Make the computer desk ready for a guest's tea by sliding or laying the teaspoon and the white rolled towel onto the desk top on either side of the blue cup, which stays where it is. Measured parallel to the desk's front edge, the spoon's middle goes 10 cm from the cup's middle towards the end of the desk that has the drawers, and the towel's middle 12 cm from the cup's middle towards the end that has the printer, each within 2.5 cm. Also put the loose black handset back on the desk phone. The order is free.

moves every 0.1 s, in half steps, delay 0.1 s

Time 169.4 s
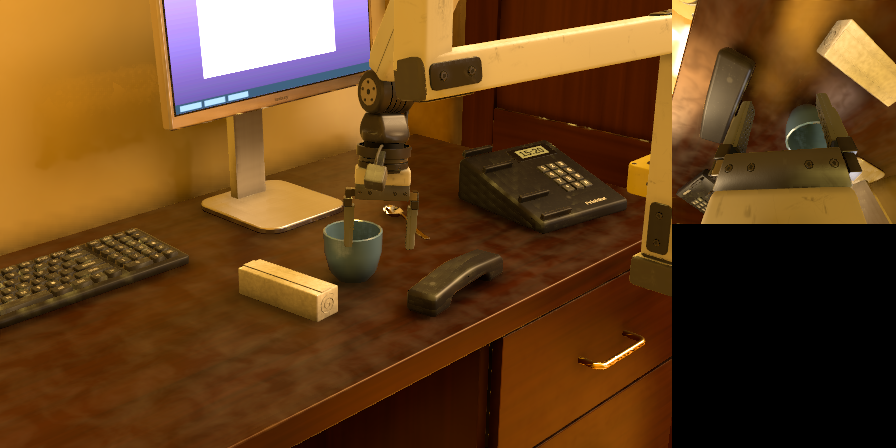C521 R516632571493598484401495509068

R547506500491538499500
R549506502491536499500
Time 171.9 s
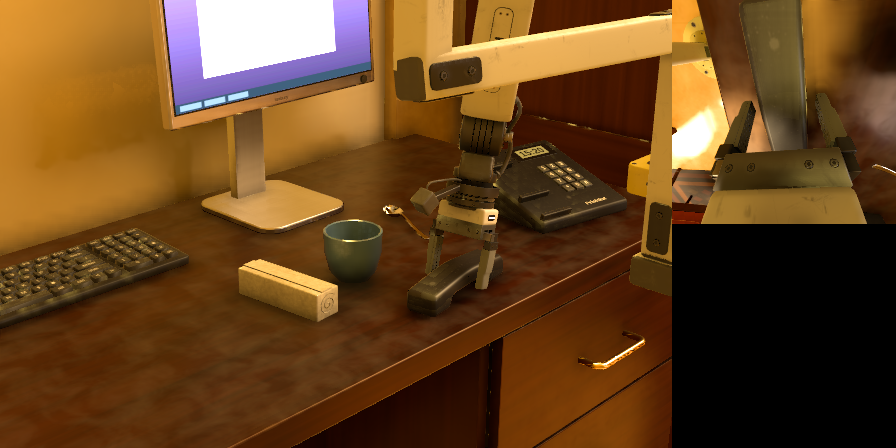C521 R540647576483596479421500562045

R500500500500500500460
R500500500500500500490
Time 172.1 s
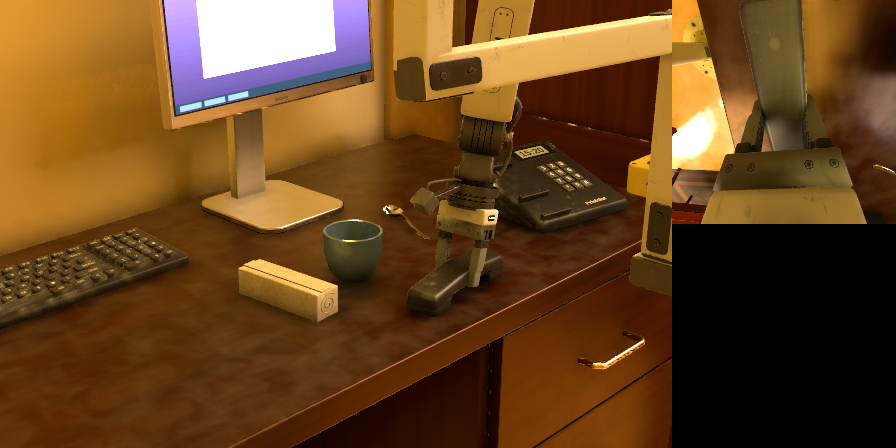C521 R540647576483596479421500562040

R500500500500500500490
R500496500500500500490
R500484500500496500500
R501466504502492499500
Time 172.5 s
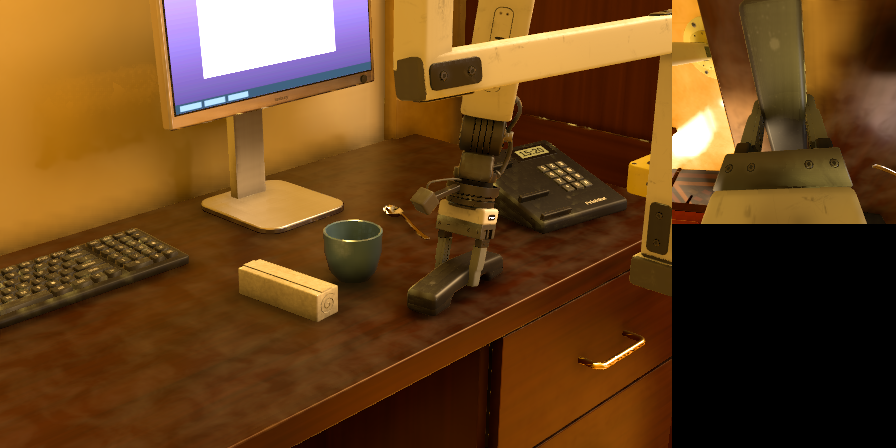C521 R540645576483596478421500561040

R509448520504482499500
R520438538506472500500
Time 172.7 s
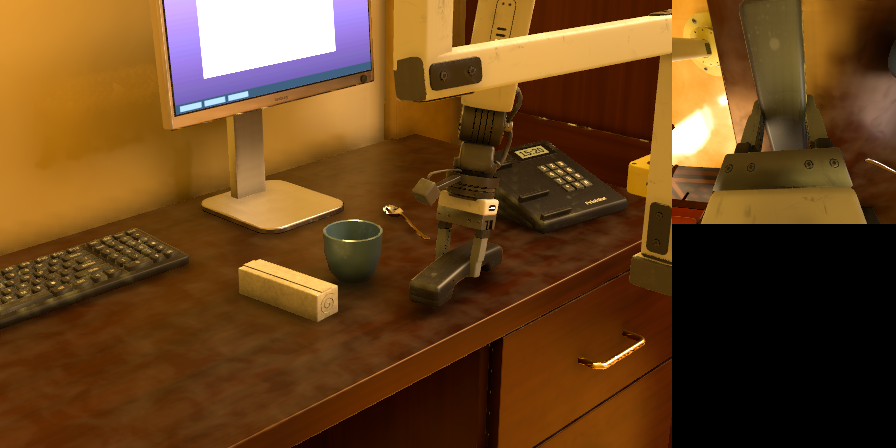C521 R540640578485596479417499556040

R530452560508466499500
R537472574508464499500
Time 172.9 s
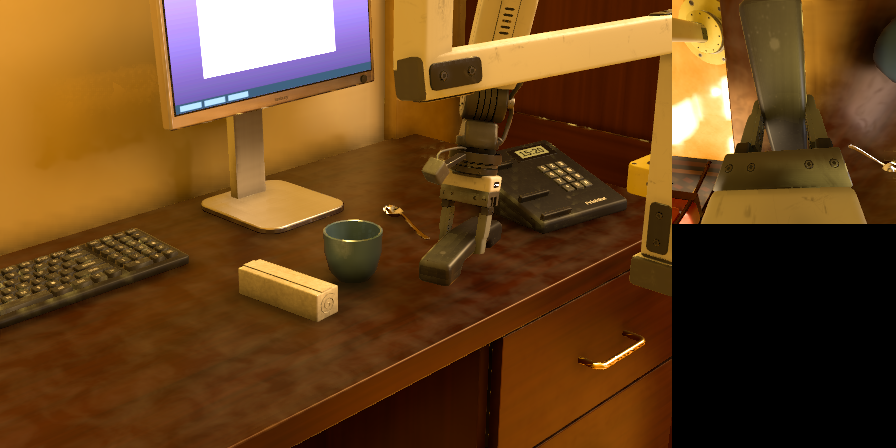C521 R543635584487597480411498546040

R540484581508462499500
R542488583510462499500
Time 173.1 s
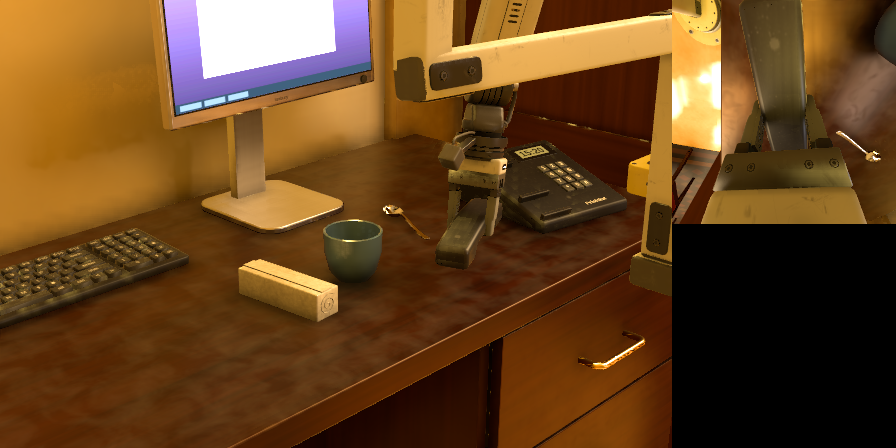C521 R548633592490598481406497533040

R540488583511462500500
R540488583509464501500
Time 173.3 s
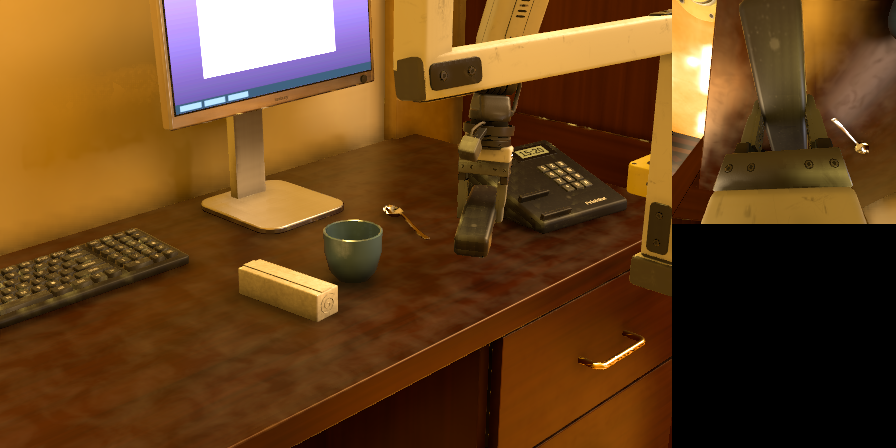C521 R552632601492598484402496519040

R540488583508464499500
R540488583510464499500
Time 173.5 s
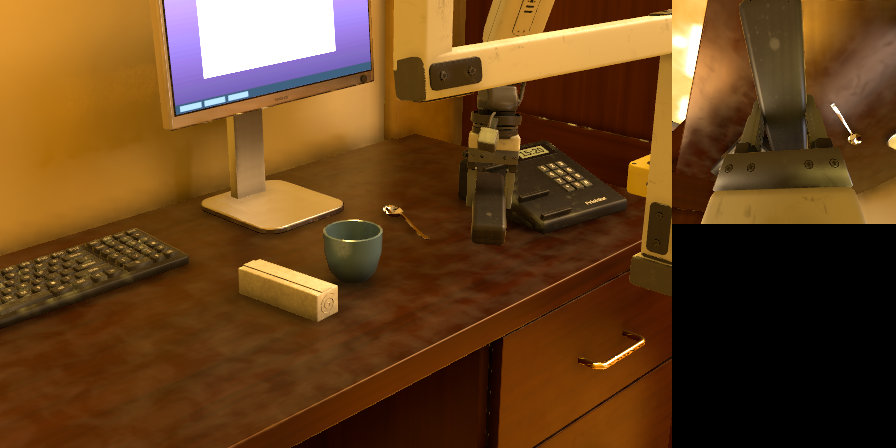C521 R556631610494599485400495506040

R540486583510464499500
R540486581510462499500
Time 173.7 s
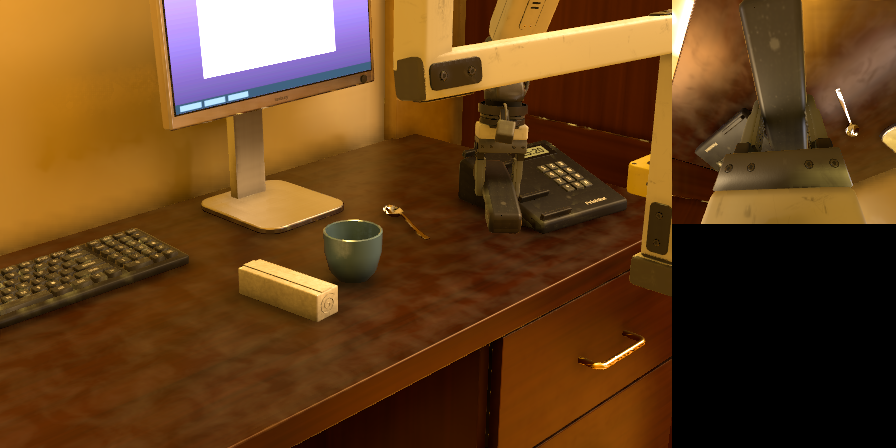C521 R561629619497599488400496492040

R538486584511462500500
R538488584509464501500
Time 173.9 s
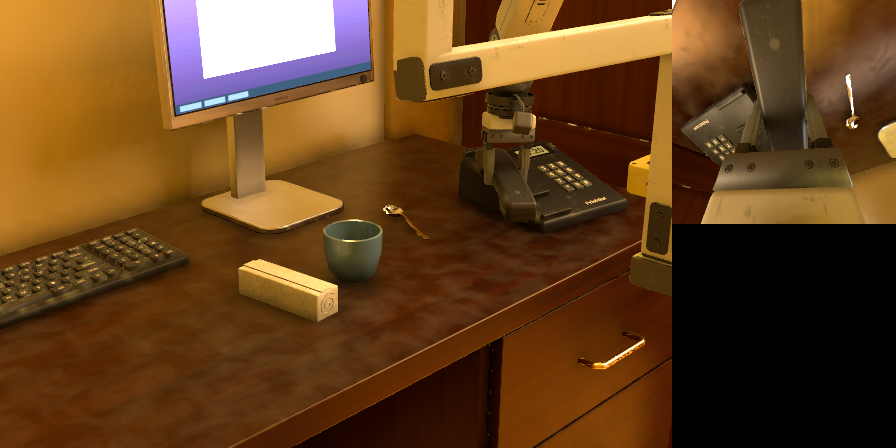C521 R565628628498600492403496478040

R540490581508464499500
R537492580510464499500
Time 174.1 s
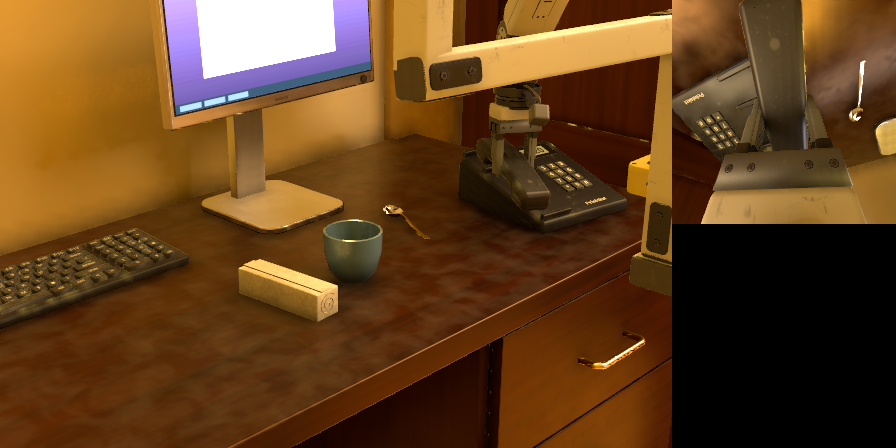C521 R569627636499600494406497465040

R532500572508468499500
R523508558506472500500
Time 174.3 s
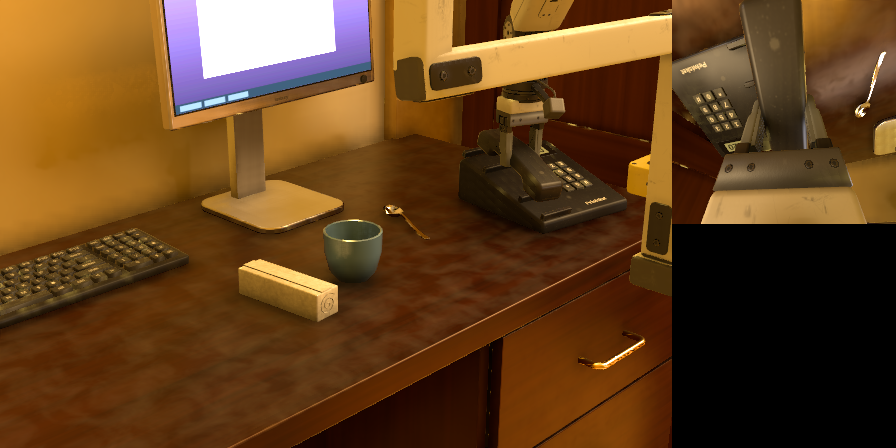C521 R572627644500600497411498454040

R511514538506480500500
R503516520504488501500
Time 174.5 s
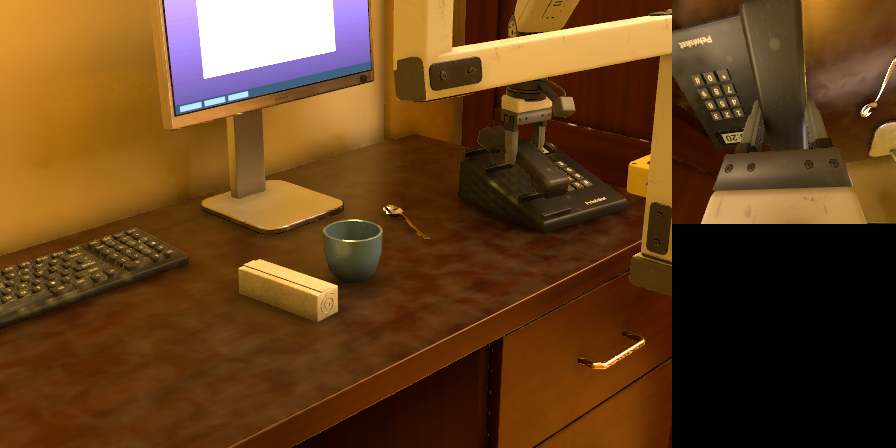C521 R574628649500600499415499447040

R501512508
hold
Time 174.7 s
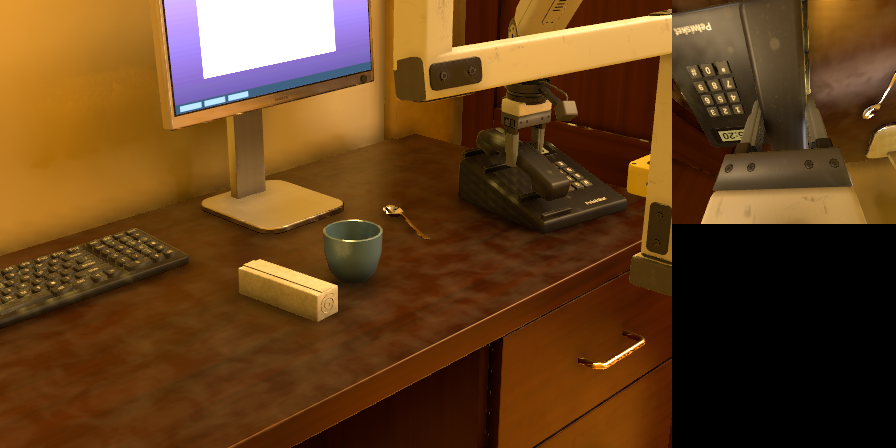C521 R574630650500600500417500445040

hold
hold
R496504501
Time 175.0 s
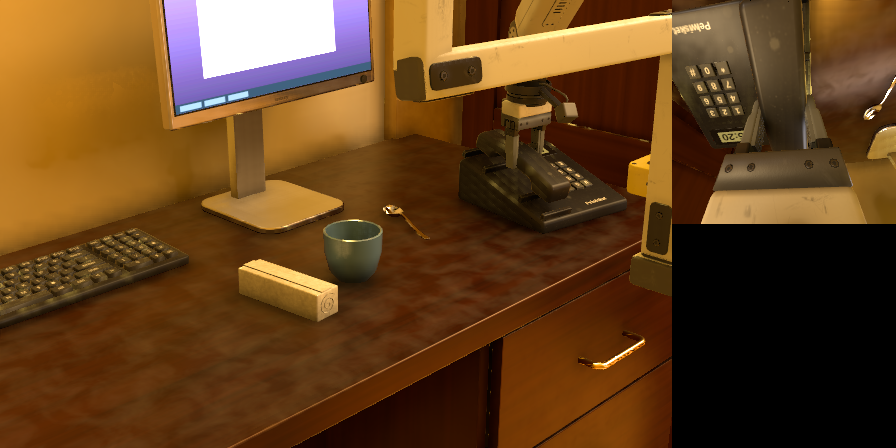C521 R574630650500600500417500445040

R494512502
R494518502
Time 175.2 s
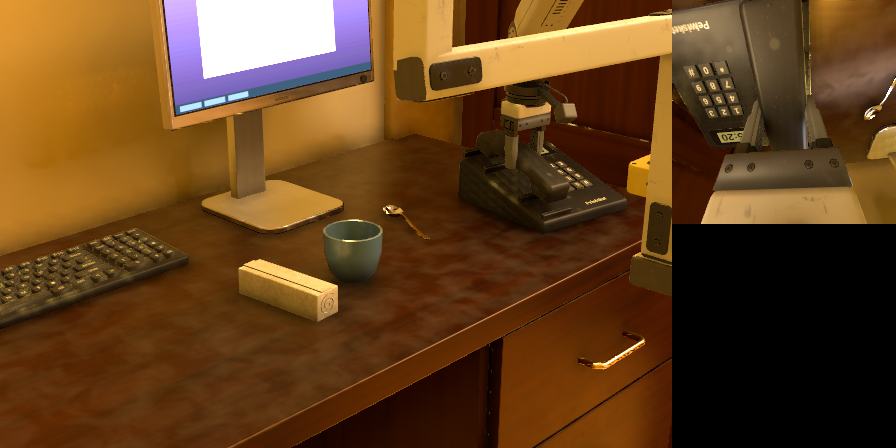C521 R574631650500600500416500445040

R494518502
R497516503
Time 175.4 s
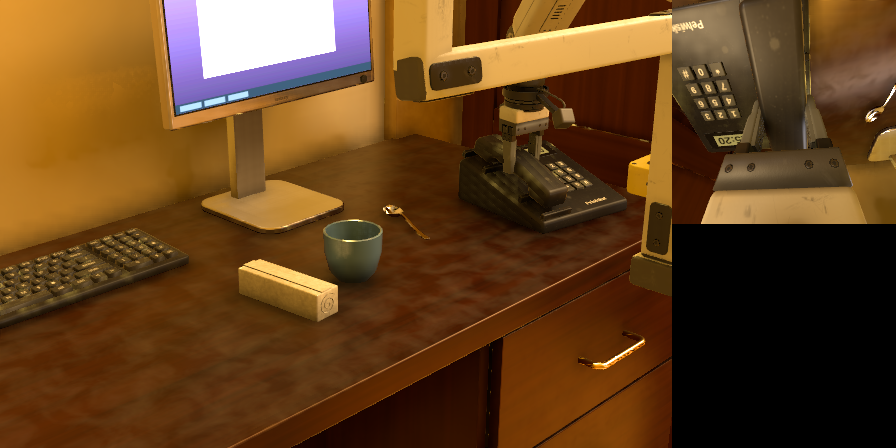C521 R573633650500600500416500445040

R497512503
hold
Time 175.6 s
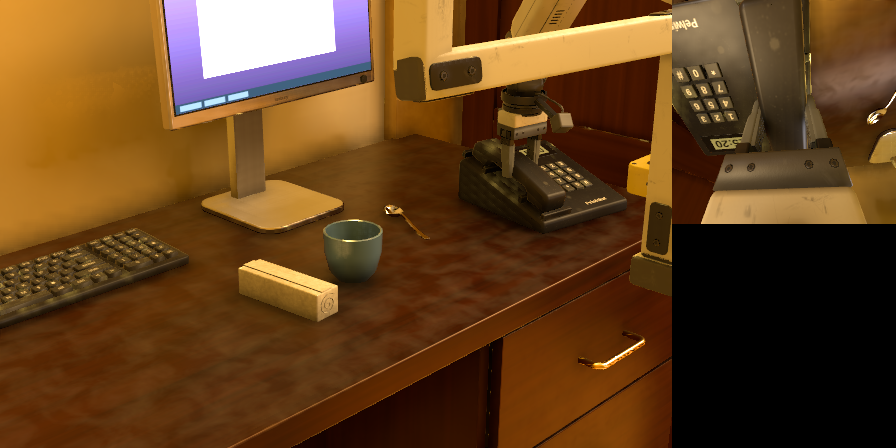C521 R573635651500600500416500445040

hold
hold
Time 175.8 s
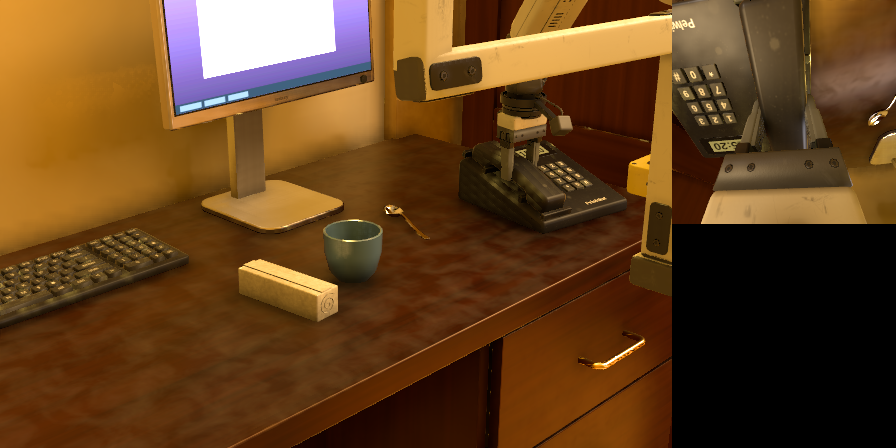C521 R573635651500600500416500445040

R500500500500500500520
hold
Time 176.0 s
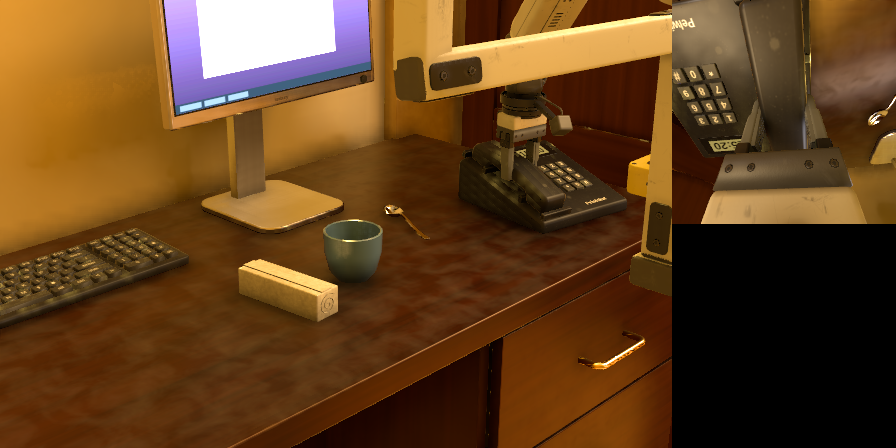C521 R573635651500600500416500445050

hold
hold
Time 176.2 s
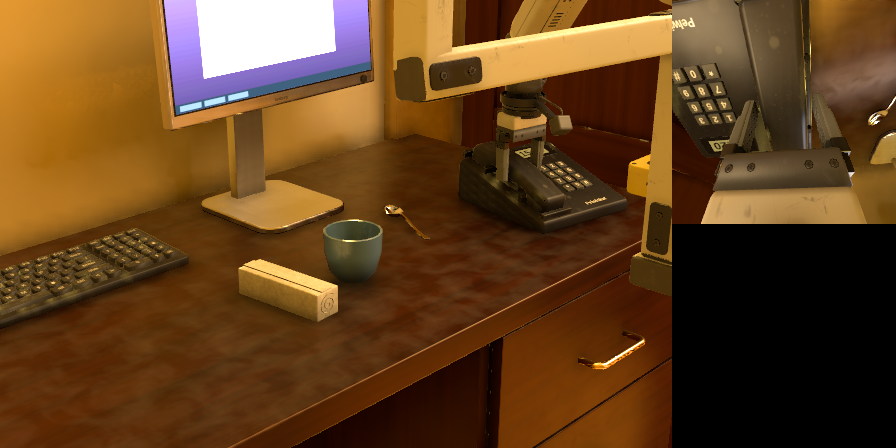C521 R573635651500600500416500445060

R500490500
R500474500
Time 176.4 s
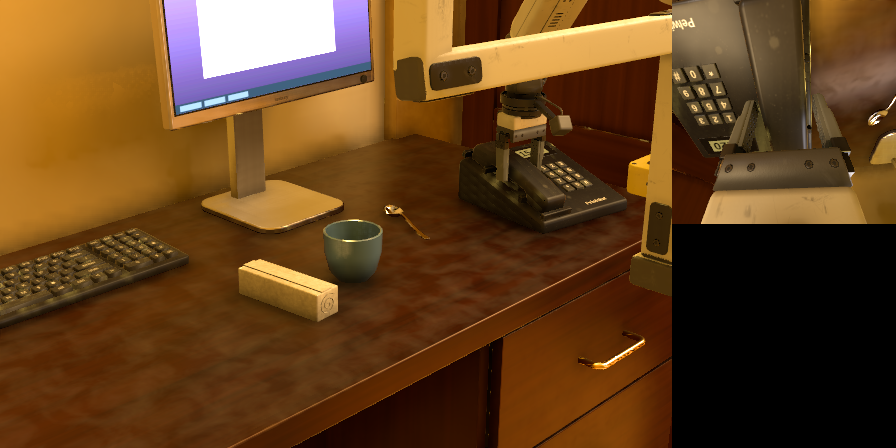C521 R573634651500600500416500445060

R490452497
R474430492500502500500
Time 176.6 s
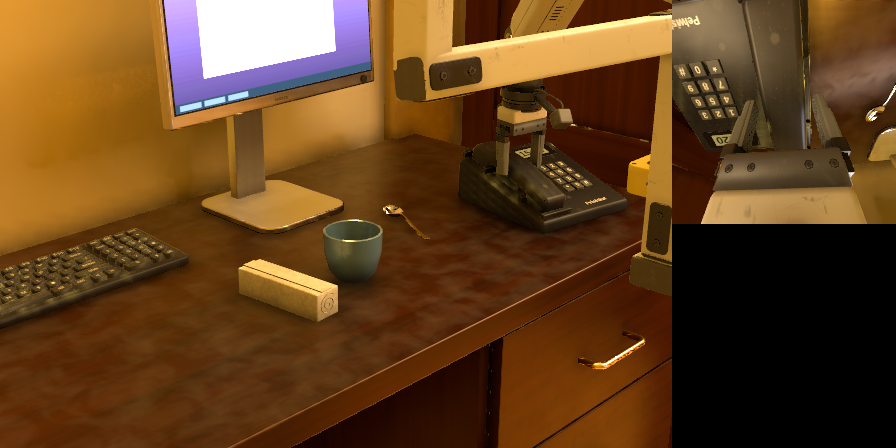C521 R572630650500600500416500445060

R448444485503506501466
R420490477505508502500
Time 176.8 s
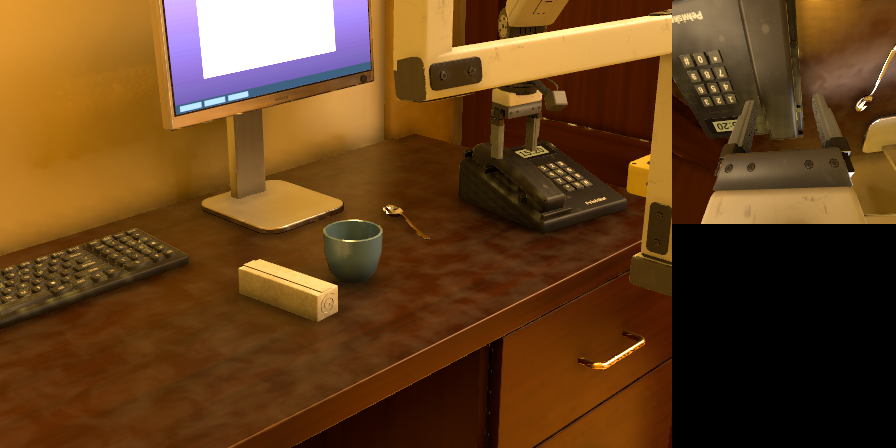C521 R567623649499600501415500447054

R403532473505510502500
R399550472503510503500
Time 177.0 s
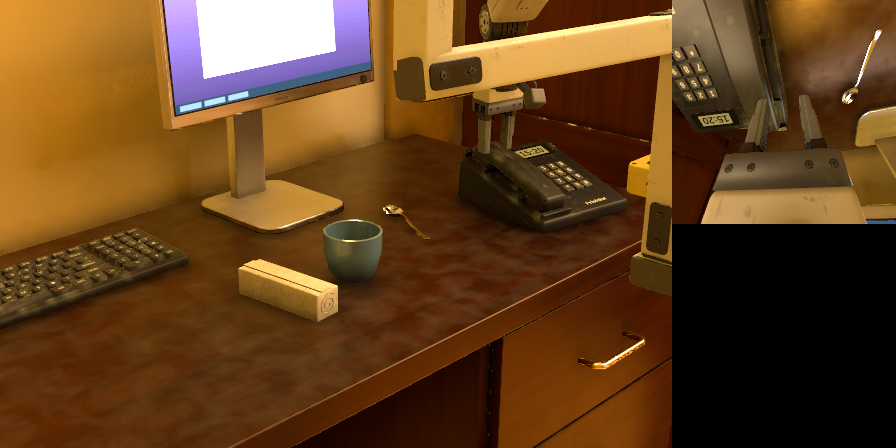C521 R557626646499600503414500450026

R399552472503510503500
R401552473505510502500
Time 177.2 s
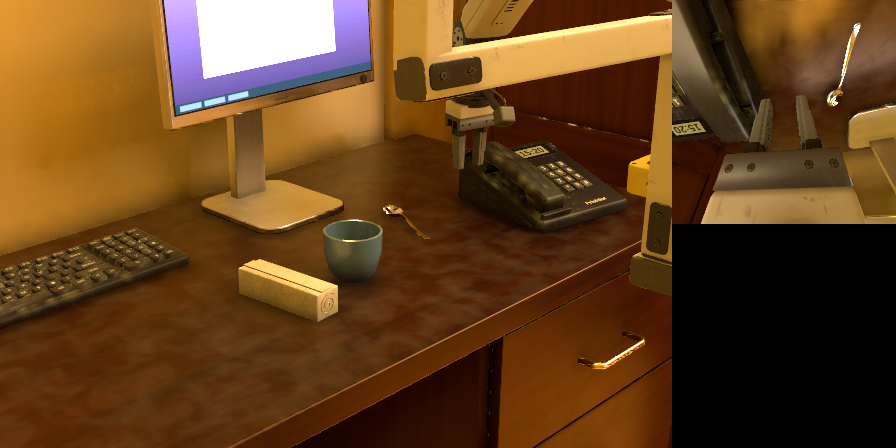C521 R546631643498600504412500453026

R408552475505510502500
R421550479503508503500
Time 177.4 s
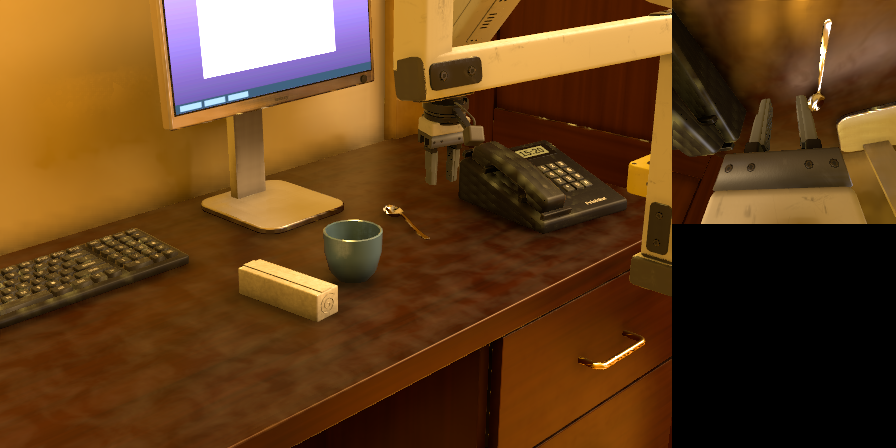C521 R536637641497600506410500456026

R443544484503506503500
R469534492503504501500
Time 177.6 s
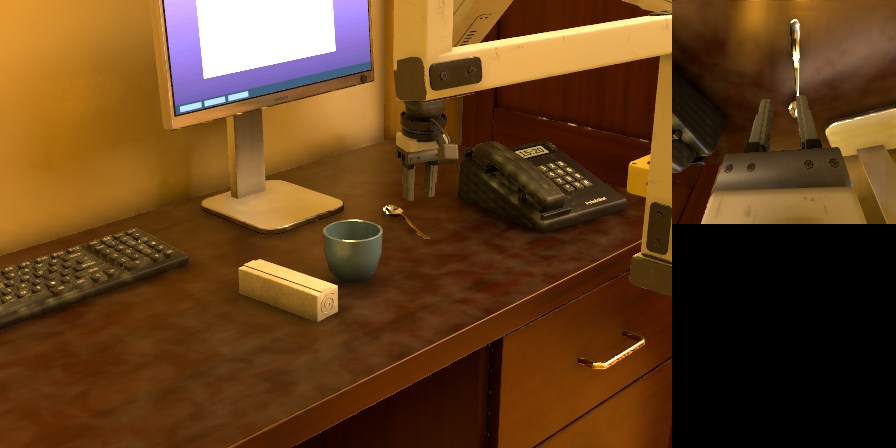C521 R530641639497600507409500458026

R488520496
R497508499
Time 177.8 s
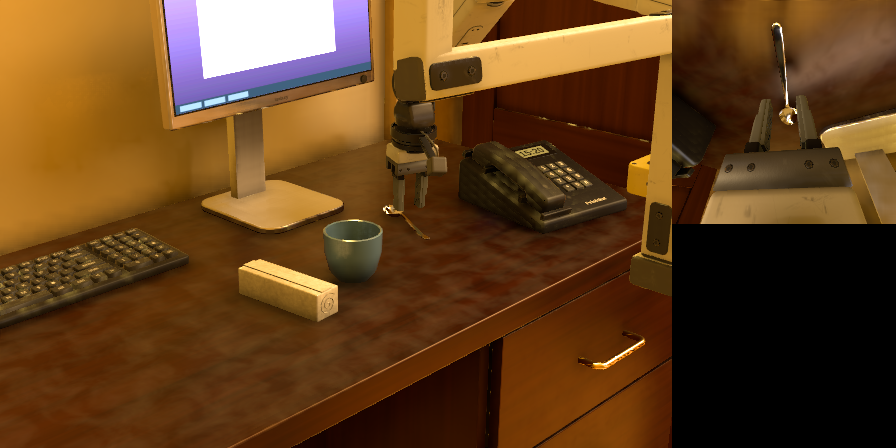C521 R528644638497600508409500459026

R500502500
hold
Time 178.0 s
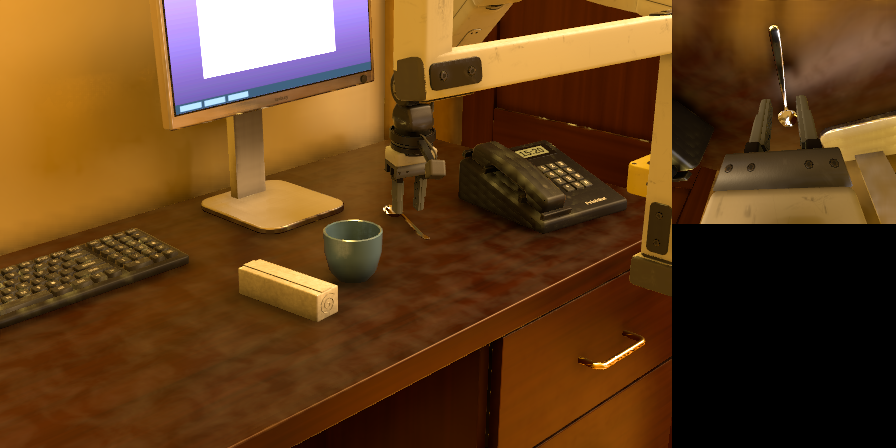C521 R528644638497600508409500459026

R500500500
hold
R496506508
R494512513
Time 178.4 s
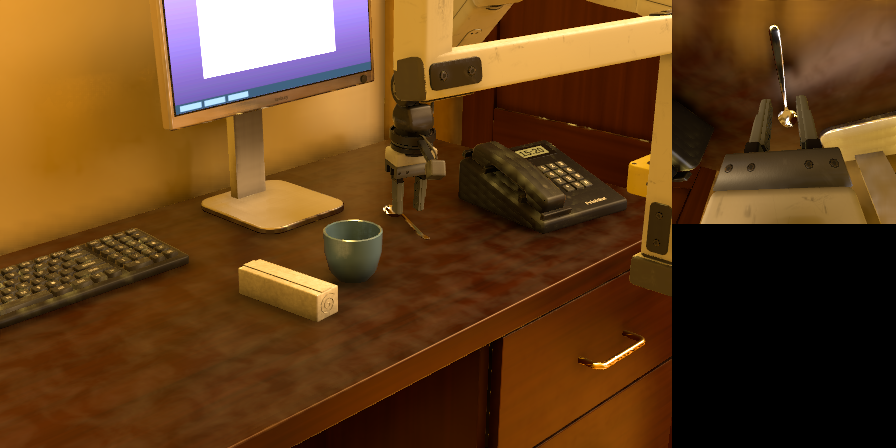C521 R528645639496600508409500459026

R495520515500502500500
R496526512
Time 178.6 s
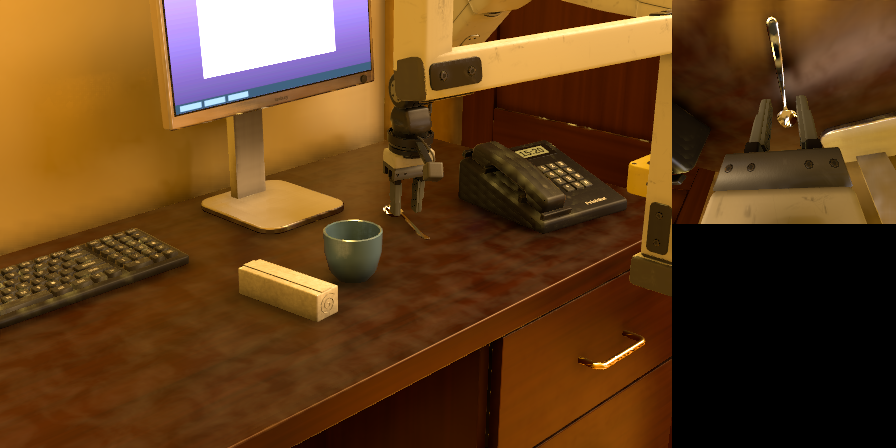C521 R527646641497600508409500459026

R498524507
R499518503
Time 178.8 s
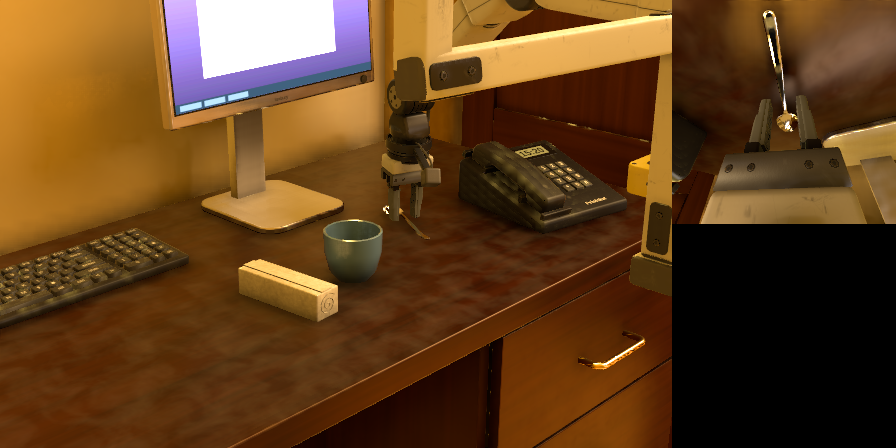C521 R527649641497600508408500460026

hold
hold
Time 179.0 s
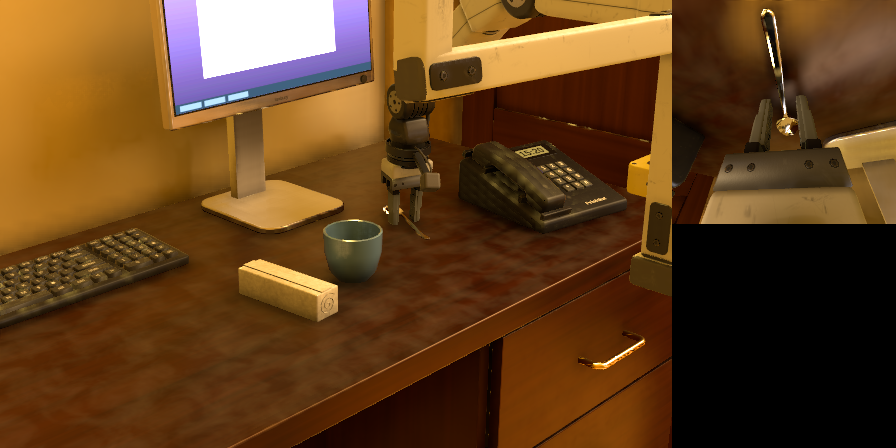C521 R527650641497600508408500460026

hold
R500500500500500500481
hold
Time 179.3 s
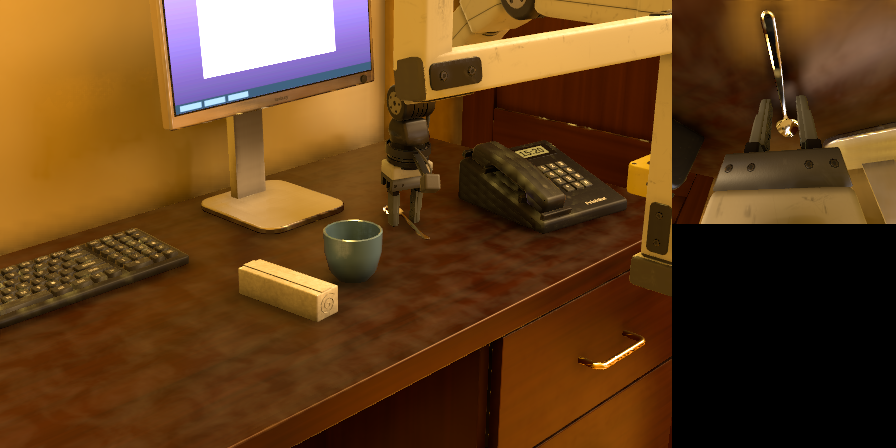C521 R527650641497600508408500460026

hold
hold
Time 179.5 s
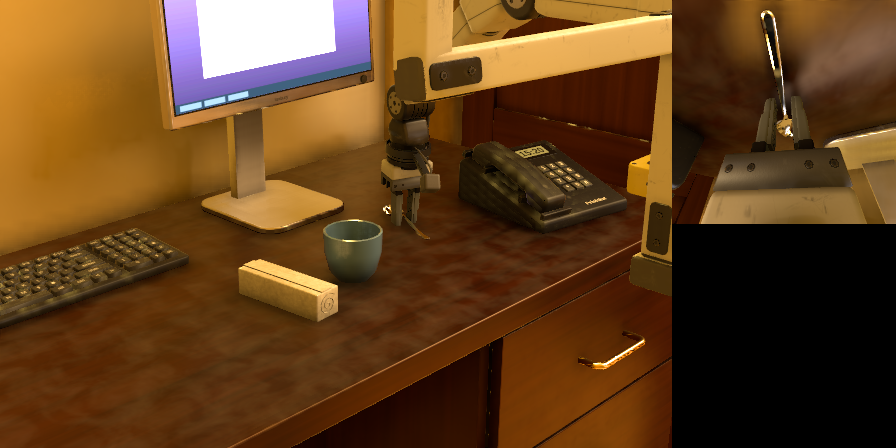C521 R527650641497600508408500460005

R500494500500498500497
R500480500
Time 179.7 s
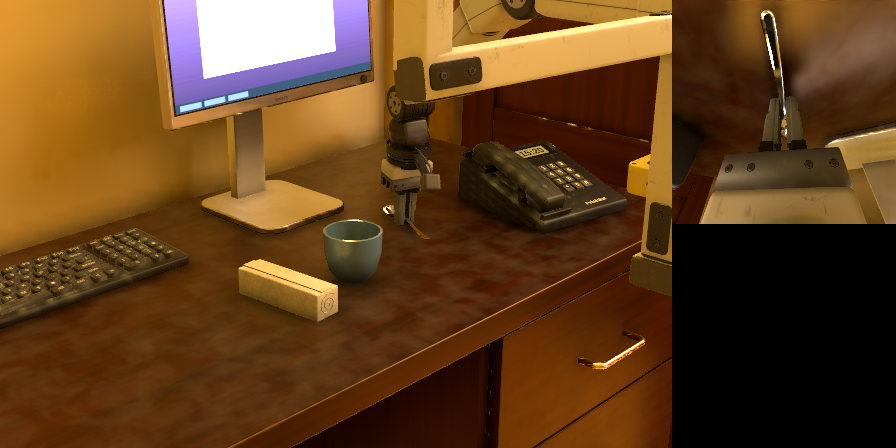C521 R527650641497600508409500460005

R499462490500492500500
R497446473500486500507
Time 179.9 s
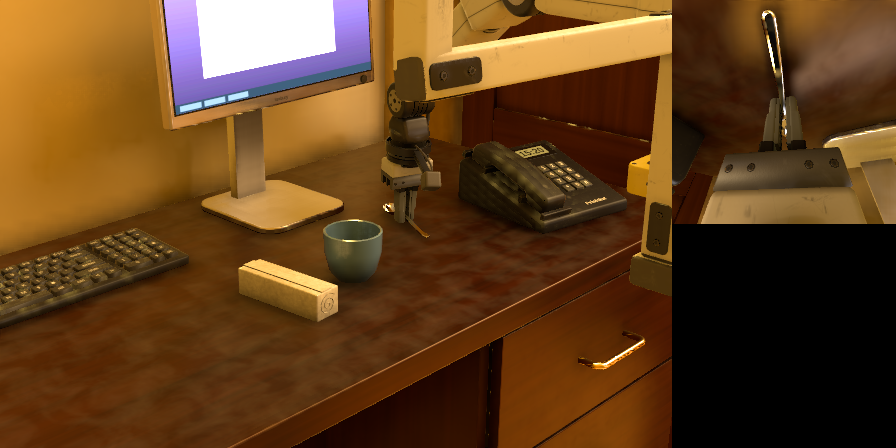C521 R527648641496600508409500458005

R492450448500480500500
R488474424500478500500
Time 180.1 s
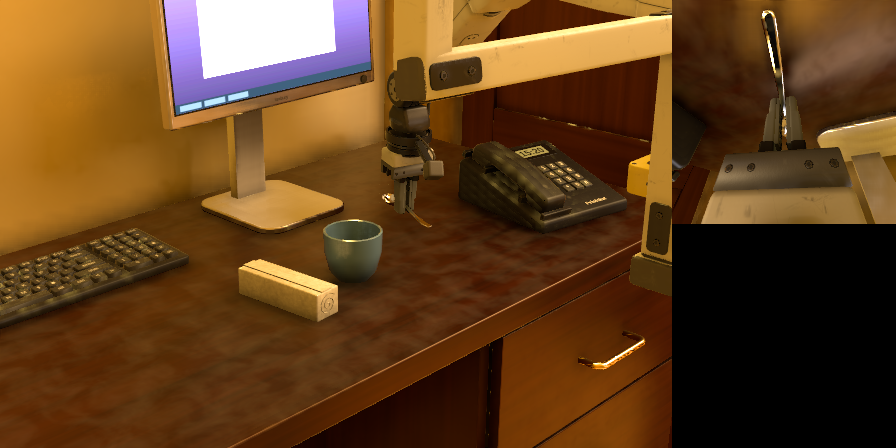C521 R527642638496600508412500453005

R486496407500476500500
R487506403500476500500
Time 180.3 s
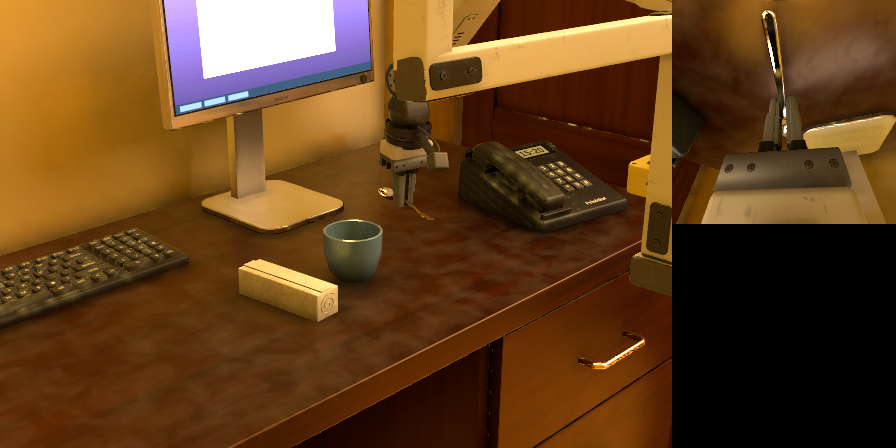C521 R525640629495600508416500446005

R488514413498476501500
R491522427498480501500
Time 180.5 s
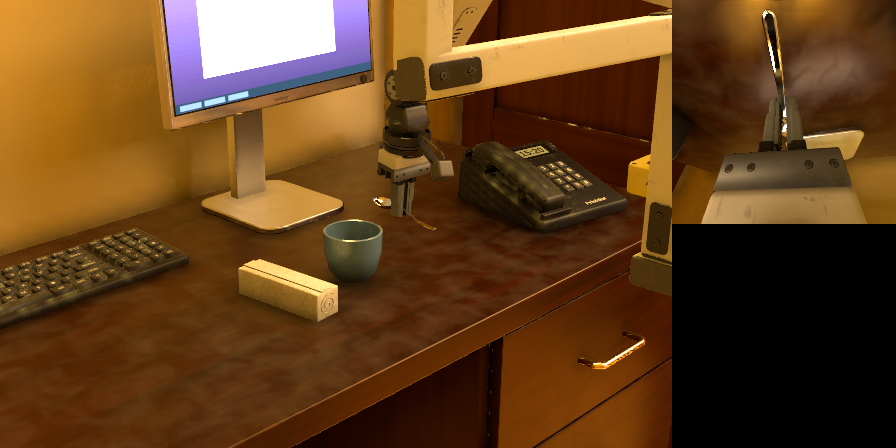C521 R524641619495600507421500438005

R493524451500486500500
R498522475500492500500
